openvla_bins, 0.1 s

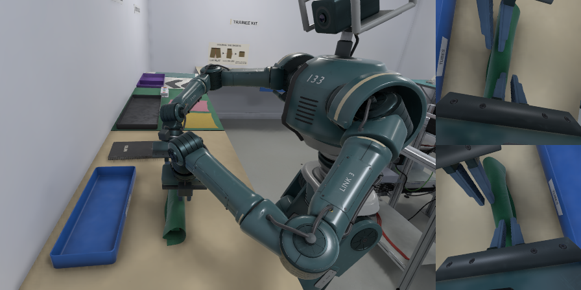R -136 111 779, 1 100 -9, -99 0 -13, 12. L -92 141 724, -11 64 76, 99 2 12, 12. Base. Camera 493, 6 -91 -41

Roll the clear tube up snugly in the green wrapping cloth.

124 126 127 128 128 128 27 121 128 127 128 128 128 28 128 128 128
